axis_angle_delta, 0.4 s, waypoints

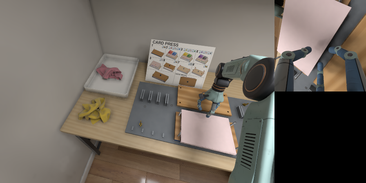R 495 -84 78, -36 1 -93, 93 -4 -36, 54, tips 0 -36 147, 30 18 147, -30 18 147. Base. Camera 44 228 738, 60 14 -79, 23 -97 0

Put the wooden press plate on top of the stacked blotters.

position: 5.6 -0.2 2.0; rotation: -0.13 -0.33 -0.94 30.6; gripper: 5.5; thumb: 0.0 0.0 0.0; index: 0.0 0.0 0.0; middle: 0.0 0.0 0.0
base: 0.0 0.0 0.0
